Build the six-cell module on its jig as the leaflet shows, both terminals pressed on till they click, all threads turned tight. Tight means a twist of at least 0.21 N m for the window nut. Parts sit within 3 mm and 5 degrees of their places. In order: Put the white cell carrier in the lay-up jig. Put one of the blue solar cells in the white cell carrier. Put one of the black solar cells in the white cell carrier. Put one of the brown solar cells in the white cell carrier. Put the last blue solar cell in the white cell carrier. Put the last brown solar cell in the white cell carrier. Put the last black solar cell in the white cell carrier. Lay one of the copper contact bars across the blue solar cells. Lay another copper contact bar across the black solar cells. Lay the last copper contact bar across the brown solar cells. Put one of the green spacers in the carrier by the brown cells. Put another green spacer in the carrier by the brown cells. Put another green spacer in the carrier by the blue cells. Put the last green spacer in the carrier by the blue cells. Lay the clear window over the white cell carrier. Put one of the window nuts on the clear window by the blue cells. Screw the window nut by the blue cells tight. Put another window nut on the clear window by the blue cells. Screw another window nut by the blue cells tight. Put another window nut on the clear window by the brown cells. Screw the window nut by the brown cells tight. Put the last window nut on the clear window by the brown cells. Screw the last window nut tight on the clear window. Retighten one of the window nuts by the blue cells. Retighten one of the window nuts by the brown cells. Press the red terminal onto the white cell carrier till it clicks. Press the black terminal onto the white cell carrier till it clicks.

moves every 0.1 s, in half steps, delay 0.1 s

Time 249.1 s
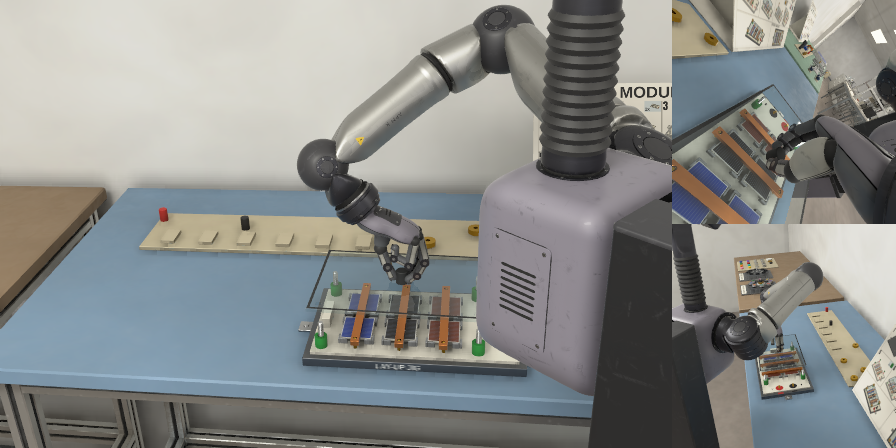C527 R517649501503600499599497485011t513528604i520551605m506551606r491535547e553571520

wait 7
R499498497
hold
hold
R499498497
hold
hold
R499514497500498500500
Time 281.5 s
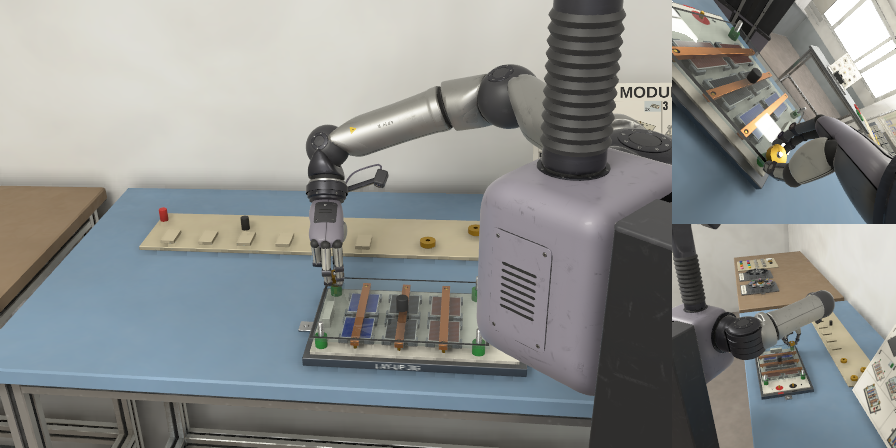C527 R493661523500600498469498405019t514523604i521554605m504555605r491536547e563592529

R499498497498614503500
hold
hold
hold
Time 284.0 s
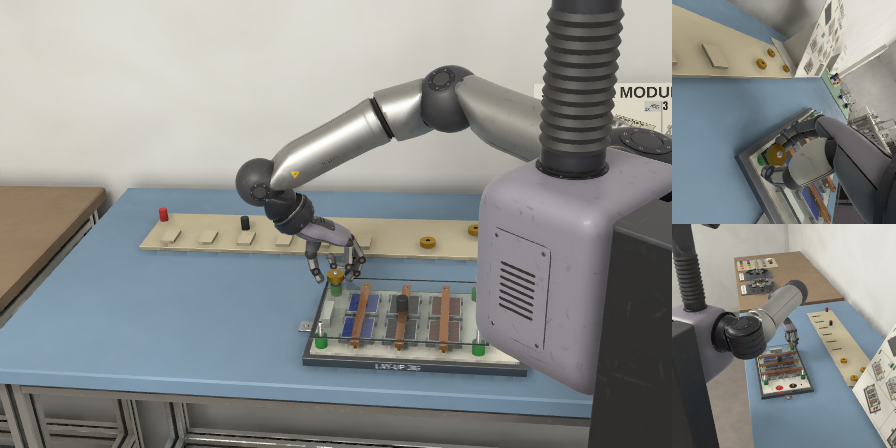C527 R492661523503600501594497534032t513517605i520562605m505561605r491534555e536586514

R502496497501346498500
R502496497501346498500
R501496496500346500500
R501498496500346500500
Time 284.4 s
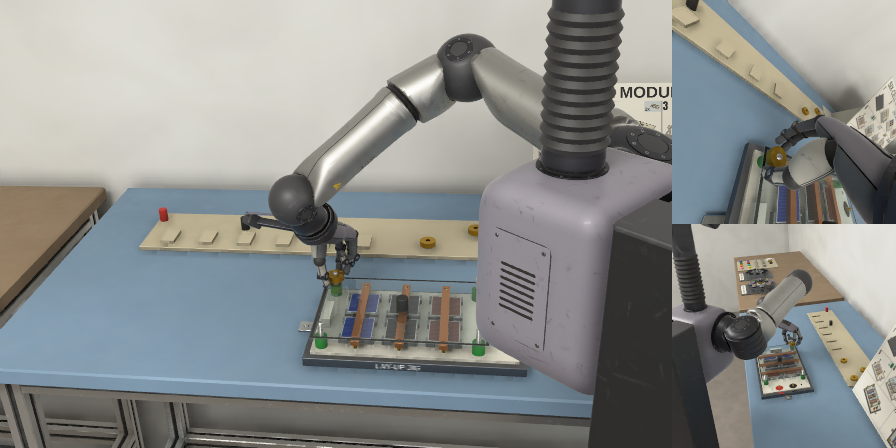C527 R492660523501600504538496592032t513517605i520562605m505561605r491534555e544576517

R501498496500346500500
R502498494500348500500
R503498495500348500500e613478534
R503498495500348500500
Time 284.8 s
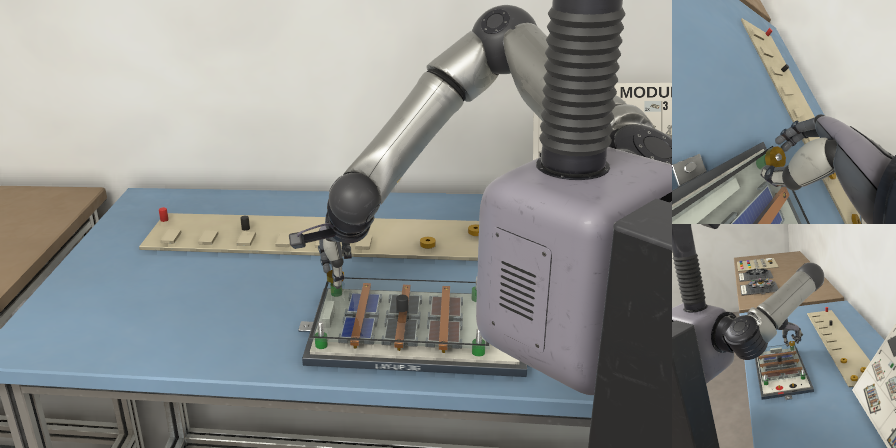C527 R492660523499600503458497591032t513517605i520562605m505561605r491534555e558570522

R502498497500346500500
R501496498502354501500
R500496500501392503500
R500496500501438503500
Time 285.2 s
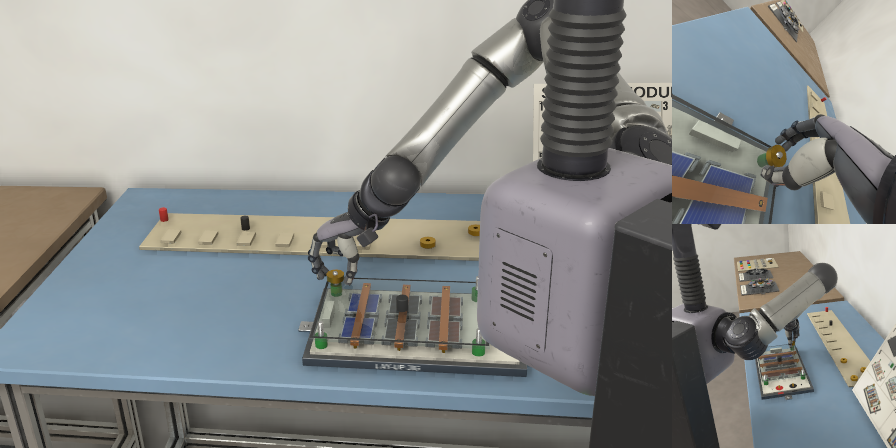C527 R493660523497600501405497530032t513517605i520562605m505561605r491534555e570567523

hold
R498498499500492500500
hold
hold
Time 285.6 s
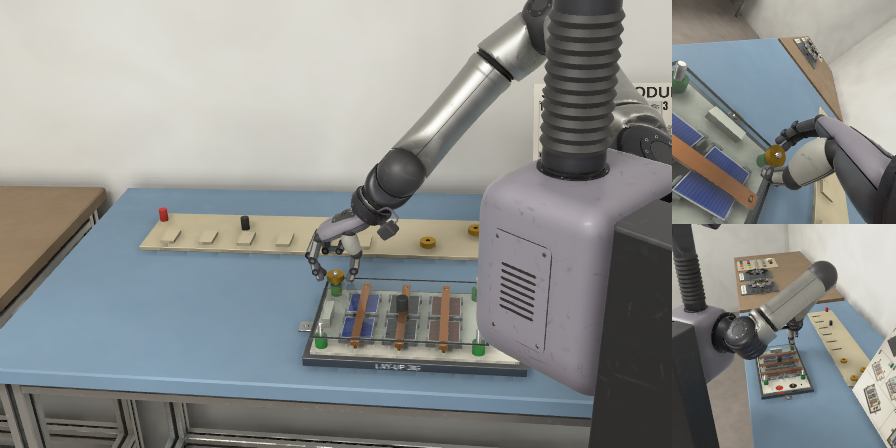C527 R493660523496600501403496524032t513517605i520562605m505561605r491534555e571566523

hold
Rt499504500i500495500m500496500
Rt499505500m500495500
Rt500505500i500494500m500495500
R499500497500502500500t500505500i500494500m500495500
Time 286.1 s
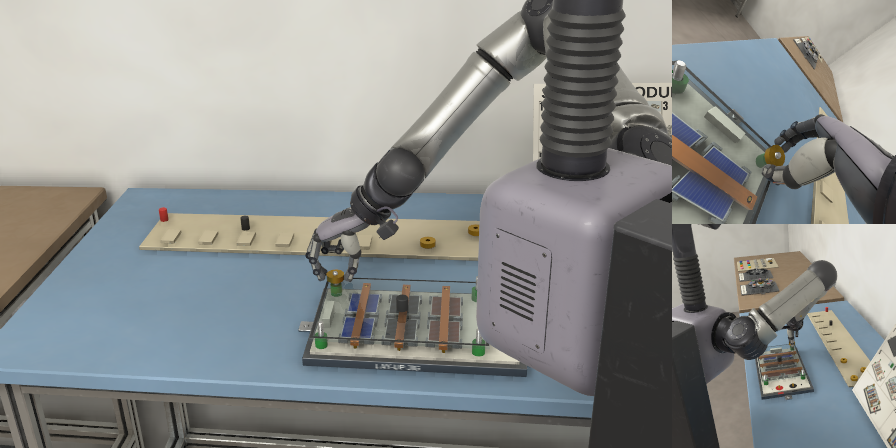C527 R493660523496600501403496524025t512520605i520558606m505557605r491534555e571565523

R499500497500504500500t500499500i500496500m500495500
R499500497500506500500t501508498i500496499m500497499
R501500498500516500500t502516495i499493497m500494497r500500498e507512507
R501500498500532500500t502523492i499490496m499491495
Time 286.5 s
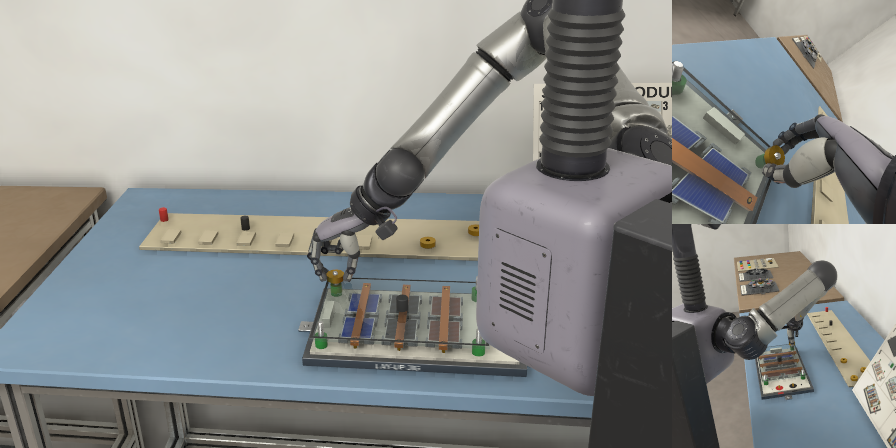C527 R492660523496600501404496526022t513521605i520555606m505555606r491534555e571566523

R499500497500570500500r500500497
R498500499500608500500i498489497m499490496
R497498498500638500500m500491497r500500498
R497498498500652500500t504520494r500500498
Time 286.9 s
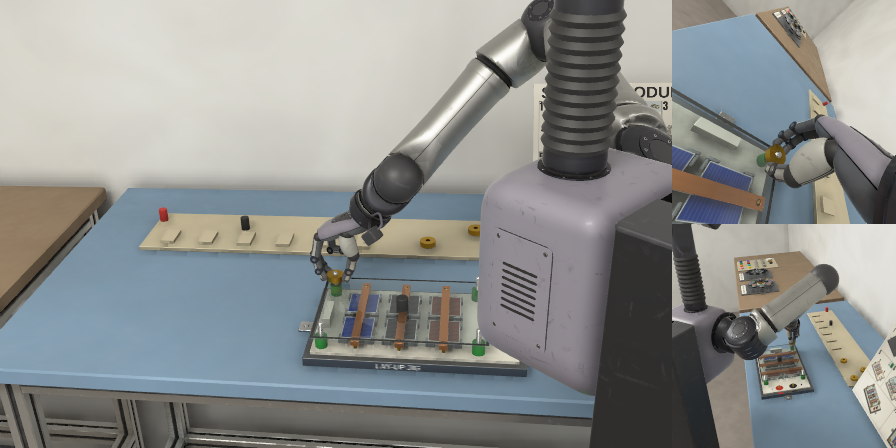C527 R493660523497600501420497560019t511523604i521555605m504554604r491534552e567570524

R497498498501658498500e387524470
R498498499501660498500t505521493r500500498
R498500499501660498500
R498500496501660498500m500493497r500501498
